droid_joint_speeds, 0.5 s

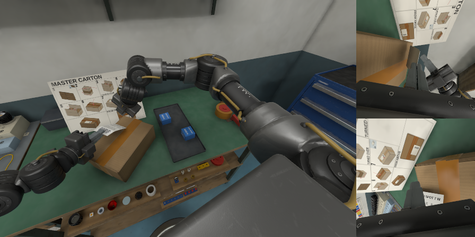R joints 91 17 -87 91 -66 -24 31, 654 -31 172, 52 29 -80, -63 -50 -59, 0. L joints 88 41 -122 123 20 -38 -13, 568 75 176, 70 -65 -30, 18 -24 95, 0. Torso joints 700. Base. Head -29 45. Camera 121 -39 598, 61 -34 -71, -49 -87 0

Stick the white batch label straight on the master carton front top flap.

[-0.04, -0.03, -0.02, 0.01, 0.01, -0.05, 0.02, 1.00, -0.03, -0.01, 0.00, -0.02, 0.03, 0.01, -0.03, 1.00, 0.000, 0.000, 0.000, 0.000, 0.00, 0.00]
